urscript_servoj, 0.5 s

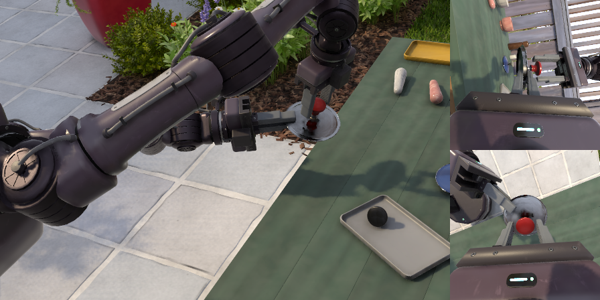R joints 124 43 -137 62 -69 46 -145, 605 -379 985, 11 29 -95, 96 -28 2, 46. L joints 49 -8 -68 60 -1 3 -62, 589 -328 949, 46 -89 2, -21 -9 97, 8. Torso joints 654. Camera -381 -838 1662, 67 47 -57, 49 -86 -13
servoj([2.1651, 0.7481, -2.3906, 1.0764, -1.2050, 0.8063, -2.5272]) # right
rq_move(148) # right
servoj([0.8519, -0.1479, -1.1791, 1.0393, -0.0186, 0.0536, -1.0902]) # left
rq_move(237) # left
set_torso([0.654])

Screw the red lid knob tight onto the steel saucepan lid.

servoj([2.1837, 0.7463, -2.4236, 1.0941, -1.1723, 0.8207, -2.6693]) # right
rq_move(176) # right
servoj([0.8518, -0.1477, -1.1788, 1.0396, -0.0176, 0.0547, -1.0904]) # left
rq_move(255) # left
